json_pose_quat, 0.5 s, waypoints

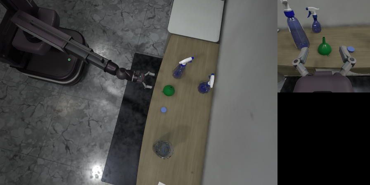R 935 -194 132, 100 1 -9, 1 -100 0, 70. Camera 925 -548 1177, -6 25 -97, 97 23 0
{"arm": {"position": [0.935, -0.194, 0.132], "rotation": [0.005, -0.737, -0.004, -0.676], "gripper": 0.070}}

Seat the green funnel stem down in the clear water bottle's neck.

{"arm": {"position": [0.936, -0.194, 0.057], "rotation": [0.005, -0.730, -0.004, -0.683]}}
